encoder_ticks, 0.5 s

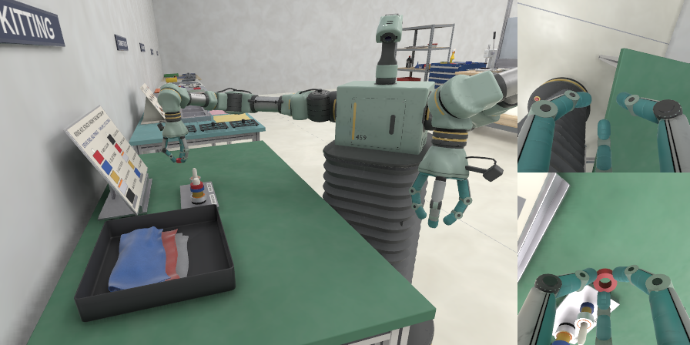R joints 79 86 -66 74 -141 128 -25, 353 -673 100, 0 0 -100, -83 56 0, 25, tips 0 -18 146, 18 11 146, -19 11 146. L joints 130 42 -127 117 -98 79 42, 468 220 140, 17 0 -99, 99 0 17, 38, tips 0 27 146, 23 -13 146, -23 -13 146. Torso joints 312. Base. Camera 1137 245 481, -77 -53 -37, -55 83 -5
2950,3032,1300,2888,449,3508,1763,25,0,-18,146,18,11,146,-19,11,146,3533,2525,605,3377,928,2952,2527,38,0,27,146,23,-13,146,-23,-13,146,312,0,0,2048

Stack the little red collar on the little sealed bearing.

3009,3001,1312,2968,362,3643,1755,11,0,-12,143,8,5,141,-9,5,142,3533,2525,606,3377,928,2952,2527,37,0,28,146,23,-13,146,-24,-13,146,312,0,0,2048
